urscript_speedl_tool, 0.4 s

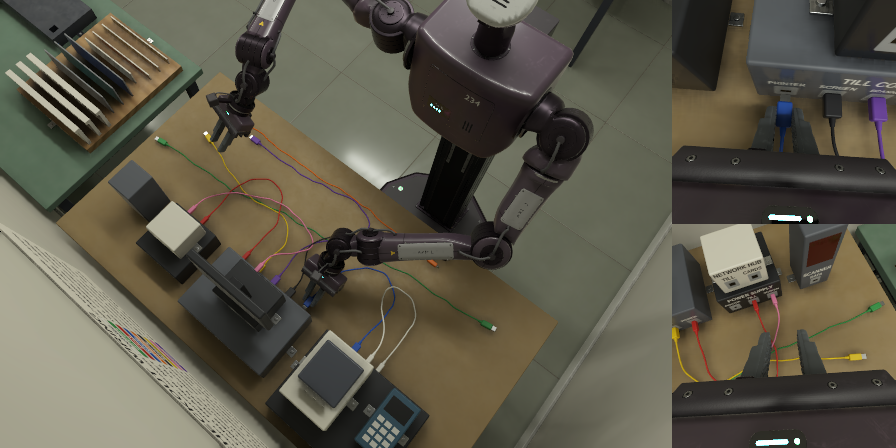R -330 1253 713, -53 76 -37, -57 0 82, 29. L -89 1438 331, -41 76 -50, -76 1 64, 17. Base. Camera 1475, -1 93 36, 100 1 0

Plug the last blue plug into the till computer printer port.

speedl(in_tool([0.000, 0.000, 0.000, 0.00, 0.00, 0.00]), a=5) # right
rq_move(188) # right
speedl(in_tool([0.016, 0.001, 0.016, 0.00, 0.00, 0.00]), a=5) # left
rq_move(255) # left
set_base([0.000, 0.000, 0.000])
